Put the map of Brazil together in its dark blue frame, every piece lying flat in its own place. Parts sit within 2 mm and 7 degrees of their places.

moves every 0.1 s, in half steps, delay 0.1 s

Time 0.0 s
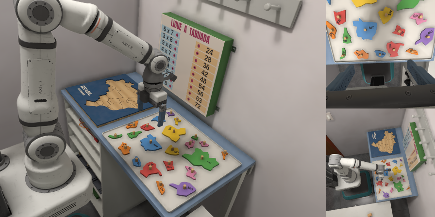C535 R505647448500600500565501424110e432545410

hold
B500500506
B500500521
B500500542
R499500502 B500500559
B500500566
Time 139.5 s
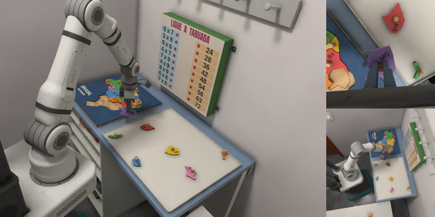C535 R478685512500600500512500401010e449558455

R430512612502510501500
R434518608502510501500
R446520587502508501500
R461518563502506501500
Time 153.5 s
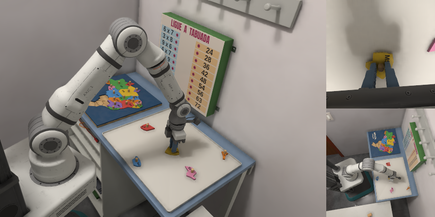C535 R534700462500600500530500404013e483568438

hold
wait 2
R500492500
R500480500
R497466501
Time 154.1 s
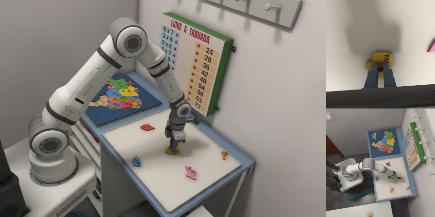C535 R535700462500600500530500404010e482568438

R495454504501498498500
R481450517500488500500
R465452535500478500500
R444462556500466500500
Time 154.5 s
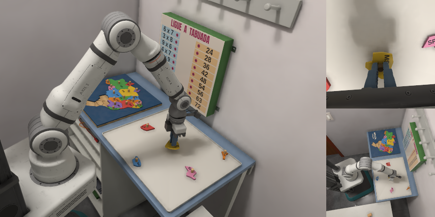C535 R533691464500600500533500406010e476563437

R427474574500454500500
R417488585499448502500
R414496590499446502500
R413500589502446501500
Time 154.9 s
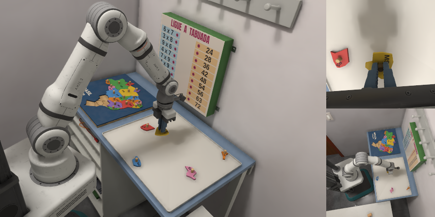C535 R518685479500600500561500420010e466559442

R413500589502444501500
R413500589502444501500
R413500592502444501500
R412500591500446500500
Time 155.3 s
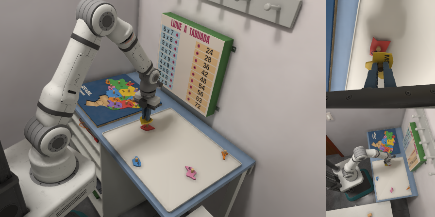C535 R499685498500600500587500451010e457558450

R413500589500446500500
R413502589501444503500
R414502590501444503500
R413500592502446501500
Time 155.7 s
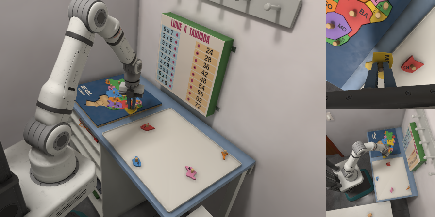C535 R480685517500600500600500490010e449560459

R412500591500446500500
R413502592500446500500
R414506590502444501500
R416512586502446501500
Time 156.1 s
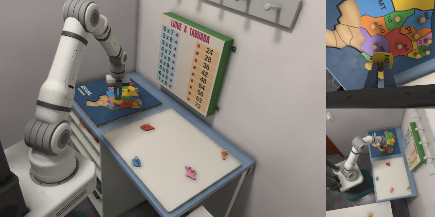C535 R461685536501600499595500531010e441565470

R421516582502450501500
R436518567500460500500
R454518548500472500500
R474514527502484501500
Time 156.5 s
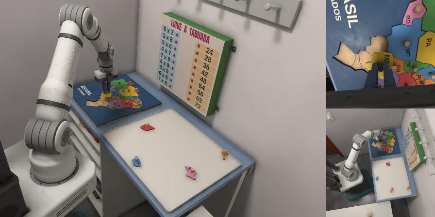C535 R445688553500600500578500563010e434573481

R490508510502492501500
R499504502
R500500500
hold
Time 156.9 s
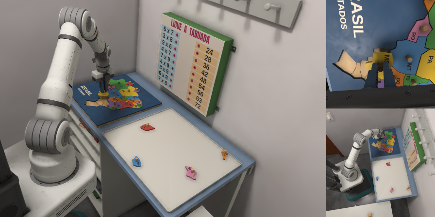C535 R441691557500600500572500569010e432575483

hold
R501506498
R500516500
R500522500500502500500
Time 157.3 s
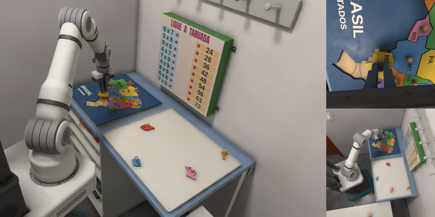C535 R441691557500600500573500569010e432575484

R500524500
R501522498
R500520500
R500514500
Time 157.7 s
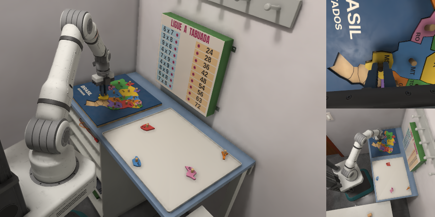C535 R441696557500600500573500568010e433578486

R500508500
hold
hold
R500500500500500500510
R500500500500500500509
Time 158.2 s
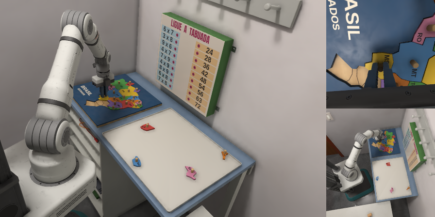C535 R441698557500600500573500568010e433579487

hold
hold
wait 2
R498494499
R498484499
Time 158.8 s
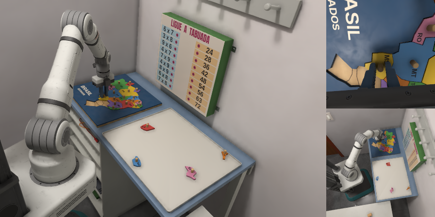C535 R441698557500600500573500568019e433579487

R501474498
R506466494
R518462480
R534462462500500500511
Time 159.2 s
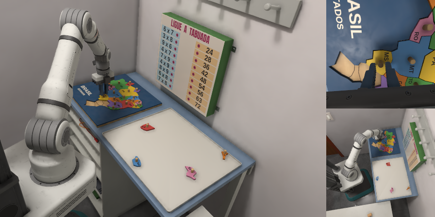C535 R442693556500600500573500568019e433576484

R557470438
R573480417
R583488406
R586496401
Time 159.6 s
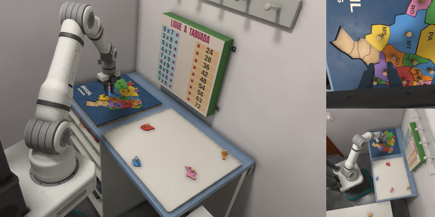C535 R453687544500600501573500568030e438568475

R586500401
R588500402
R588498402
R588498402
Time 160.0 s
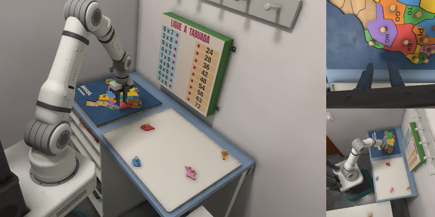C535 R471687523500600501573499568030e446561463

R588500402
R588500402
R588500402
R588500402498502499500
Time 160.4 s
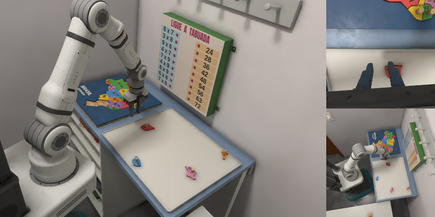C535 R490686502500600501573500568030e454558452

R589500400
R589500400
R589500403
R589500403
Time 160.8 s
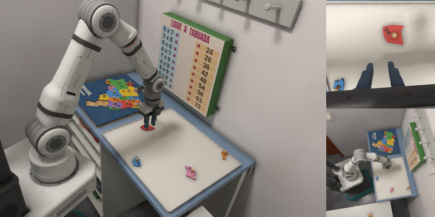C535 R509686481500600501574500567030e462557442

R589500403
R590500401
R590504401
R589508403
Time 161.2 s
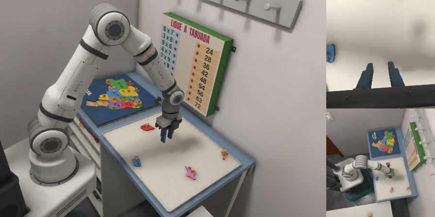C535 R528686460500600501574499567030e471559433

R588512405
R583518411
R569520428
R551520448
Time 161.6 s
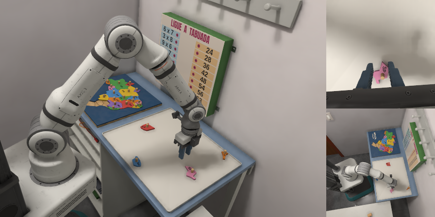C535 R546689440500600501574499567030e482564425

R528514470
R511510488
R504504497
R502502501500502500500
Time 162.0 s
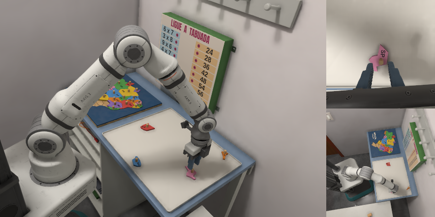C535 R553692432500600501574499567030e488568421

hold
hold
R500512500
R500524500
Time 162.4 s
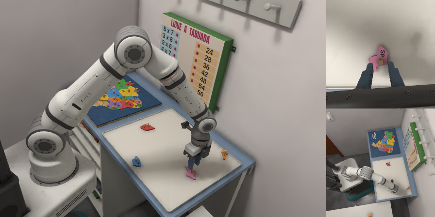C535 R553693432500600501574499567030e488568421

R500532500
R500530500500500500470
R498522499
R500510500
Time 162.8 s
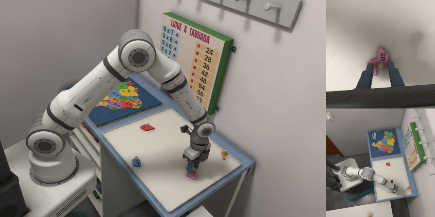C535 R553698432500600501574500567030e491571422

R500502500
hold
hold
hold
hold
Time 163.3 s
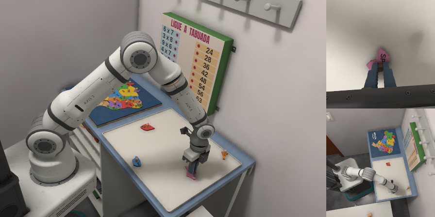C535 R554700432500600501574500567010e492572422

R500492500
R500482500
R497466501
R495454504
R481450519
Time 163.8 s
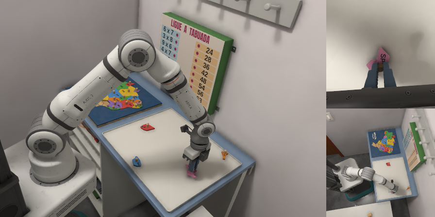C535 R553696432500600501574499567010e490570422

R464452537500498500500
R441462561
R425474580499496502500
R414488590
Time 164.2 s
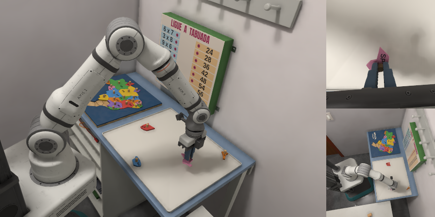C535 R546686440500600500574499567010e481563424

R410496594500496500500
R409500596
R409500596502498501500
R412500595502496501500
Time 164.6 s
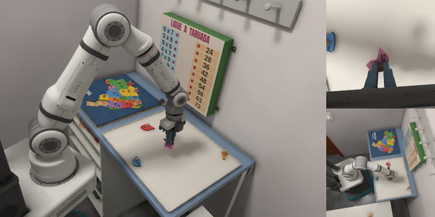C535 R527685460501600499572500569010e469558433

R410500594
R409500596502496501500
R411500597
R411500597502498501500
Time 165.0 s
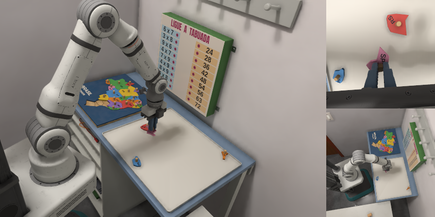C535 R507685480501600500570500571010e460556441

R409500596502496501500
R408500598
R410502599501498503500
R410502599501496503500
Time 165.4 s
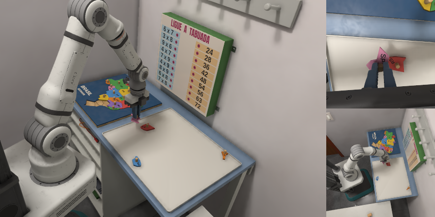C535 R488685500501600500569499573010e451556450

R411502597
R411502597502498501500
R411506597502496501500
R412514595
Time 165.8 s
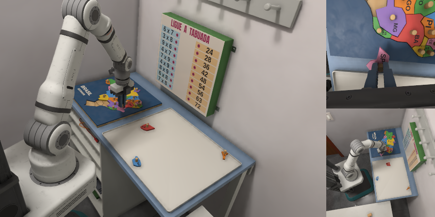C535 R468685521500600500567500574010e444560461

R416518591500498500500
R432518575500498500500
R452518554502498501500
R475514530
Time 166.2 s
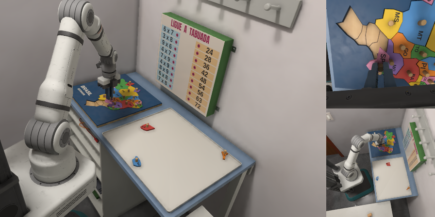C535 R451688539500600500566500575010e437566473

R489508512
R498504504
hold
hold
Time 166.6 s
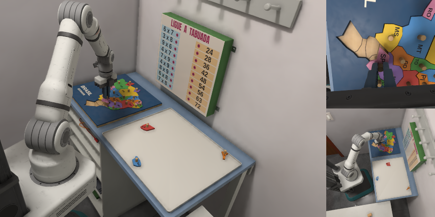C535 R447690543500600500565500576010e435568476

hold
R500506500
R500514500
R500522500
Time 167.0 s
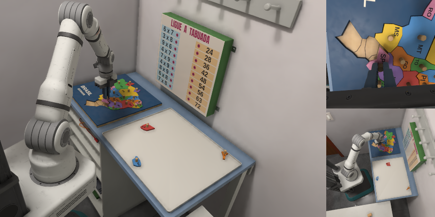C535 R447691543500600500565500576010e435569476

R500526500
R498524499
R498518499
R500512500
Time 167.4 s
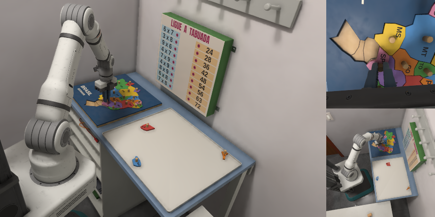C535 R447697543500600500565500576010e436571479

R500508500
R500504500
hold
hold
R501500498500500500510
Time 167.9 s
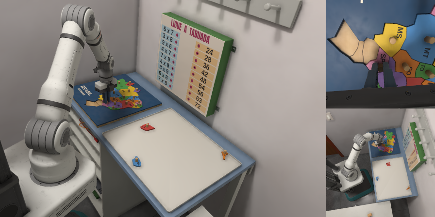C535 R447698543500600500565500576010e436572480

R501500498500500500509
R500500500
hold
hold
R500500500
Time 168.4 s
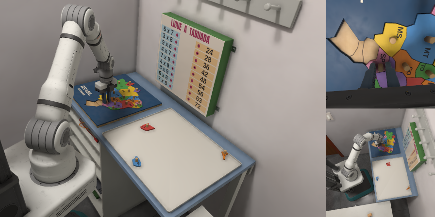C535 R447698543500600500565500576019e436572480

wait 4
R500494500
R500484500
R501474498
R504466493500498500500
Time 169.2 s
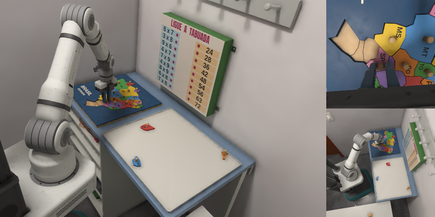C535 R447696543500600500565500576019e436571479

R512462474500494500500
R521462452500490500511
R536470422500482500500
R547480398500476500500
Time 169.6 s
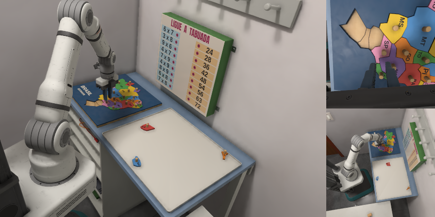C535 R451688536500600501561500579019e436566472

R553490386500474500500
R555496382498474499500
R556498380498474499500
R557500379498474499500
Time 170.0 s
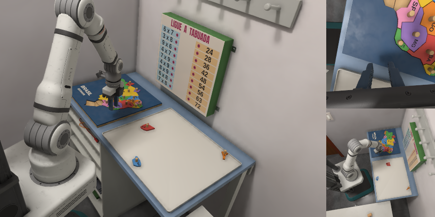C535 R462686512500600501545500590030e440557458

R557500379498474499500
R556500380498472499500
R556500380498472499500
R557500379498472499500
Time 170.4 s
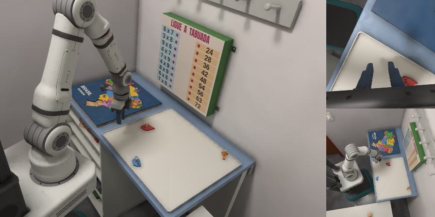C535 R475686486500600501526499597030e444552443

R557502379498474499500
R558506381498474499500
R557514383498474499500
R553520390498474499500
